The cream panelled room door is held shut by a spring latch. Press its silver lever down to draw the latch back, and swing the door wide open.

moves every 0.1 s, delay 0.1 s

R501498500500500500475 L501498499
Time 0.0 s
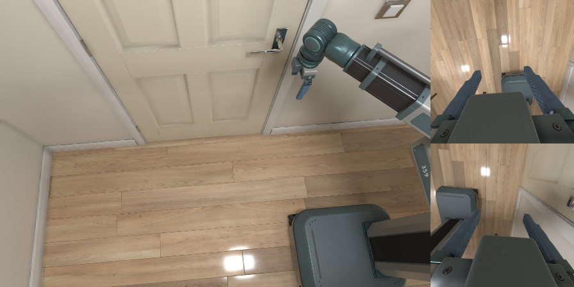C571 R561727381500600500491500600080e581664365 L483727195500600500491500600080e508664198

R500498502501500501500 L501498498
R498498507504500502500 L501498496
R495497514508499505500 L502498491500499500500
R492496523512498508500 L503498486500498500500
R490493528515498509500 L503498484500497500500
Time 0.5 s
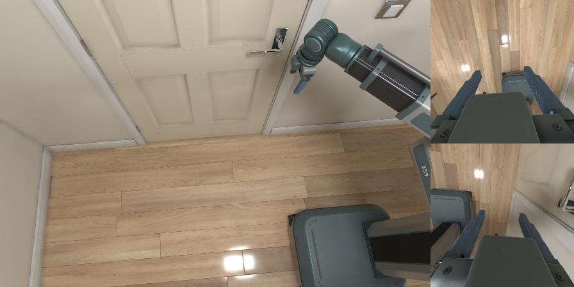C571 R559726387493599511490489599055e582664365 L484727192500600499490501599080e509664195

R489490530516498510500 L503498483500497500500
R489487531517497510500 L503498482500497500500
R490484530518497509500 L504498482500497501500
R489481528518496509500 L504498482500497501500
R489478526517496509500 L504498481500497500500
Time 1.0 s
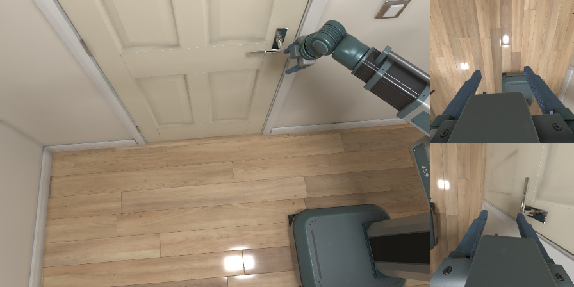C571 R552720403476589539489458590055e587664363 L485727182499600500484500599080e510664187

R490476525517496509500 L504498482
R491474523517495509500 L504498482500498500500
R491471521518495509500 L505498482500497500500
R492469518518495508500 L505498483500497500500
R492470515516495508500 L504498484500497500500
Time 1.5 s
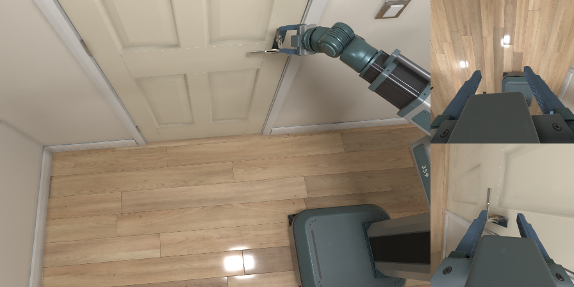C571 R547707415459568561491430571055e591664361 L487727173500600500480500598080e511664179

R494473511514496507500 L504498485
R495475509513496506500 L504498487500498500500
R495473508513496506500 L504498487500498500500
R495470507514495506500 L504498486500497500500
R496473504513496505500 L504498487
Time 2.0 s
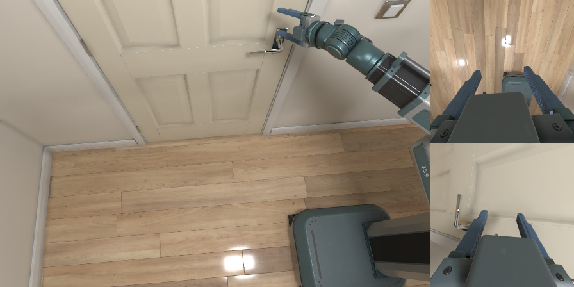C571 R543693420447546571495414551055e595664359 L488727166500600500475500597080e512664172

R498479502509497504500 L504498491
R499488500505498502500 L503498495
R501494500502499501500
R501497500
L501498500500499500500
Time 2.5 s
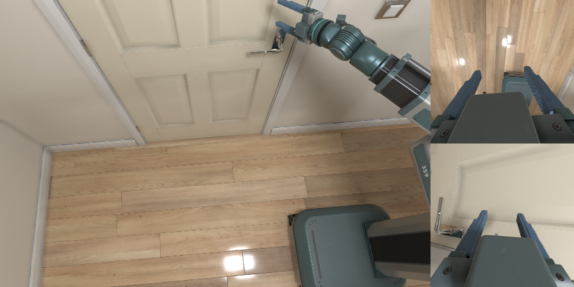C571 R542687421443537573496410543055e596664359 L489727163500600500475500597080e513664170

hold
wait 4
R503498500
hold
hold
hold
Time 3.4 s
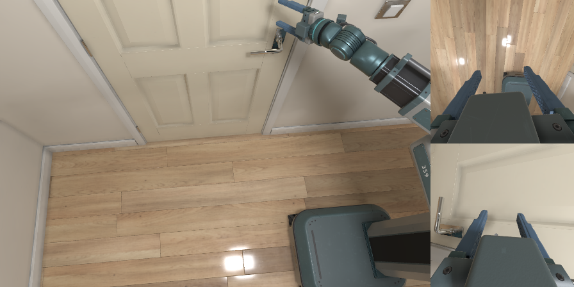C571 R542687421443537573496410543055e596664359 L489727163500600500474500597080e513664170

R501499499 L501499500
R501502499e499503500 L501502500e501503501
R501507500e500508500 L501507500e501508501
R501512500e500514500 L502512499e501514500
R502516500e500518500 L502517499e501518500
R502521499e500521500 L501521500e501521501
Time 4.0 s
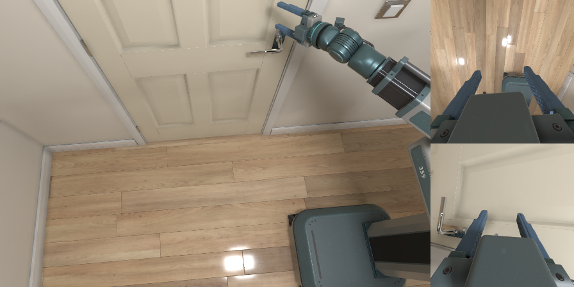C571 R542693421443537573496410543055e596669359 L489732163500600500474500597080e513669170

R502525499e499523501 L501526500e501523501
R501528500e498522501 L501528500e501522501
R501526500e498522501 L501528499e501522500
R501523500e499522500 L501527500e501522500
R502524499e500522500 L502528500e501522501
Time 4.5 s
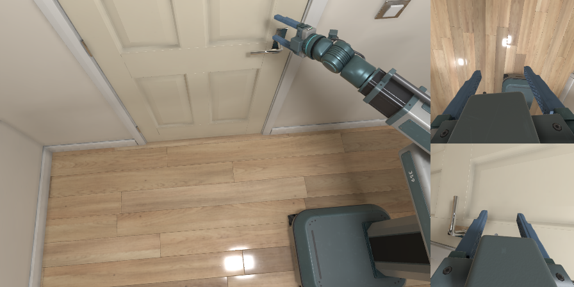C571 R542706421443539573495410544055e596682359 L489745163500600500474500597080e513682170

R502524500e500522500 L502528500e501522501
R502523500e500522500 L501528499e501522500
R501523500e499522500 L501527499e500522500
R501523499e499522500 L501527500e501522501
R501523499e500522500 L501527500e501522501
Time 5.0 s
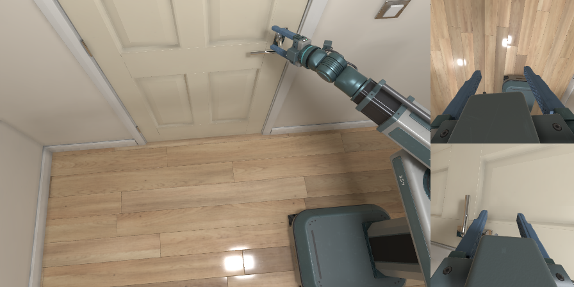C571 R542719421443539573495410544055e596694359 L489757163500600500474500597080e513694170

R501524500e500522500 L501528500e501522501
R501523500e500522500 L501527500e501522500
R502523500e500522500 L501527500e501522501
R502523500e500522500 L501527500e501522501
R501524500e500522500 L501527499e501522500
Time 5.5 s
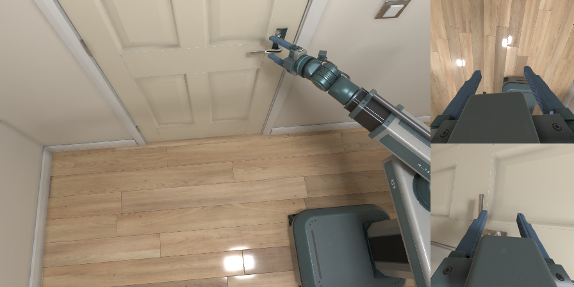C571 R542731421443539573495410544055e596707359 L489770163500600500474500597080e513707170

R501523500e500522500 L501527499e501522500
R501523499e500522500 L501527500e501522501
R502521499e500522499 L502525500e501522501
R501518500e501522499 L502522500e501522501
R501513500e500517499 L501516499e501517500
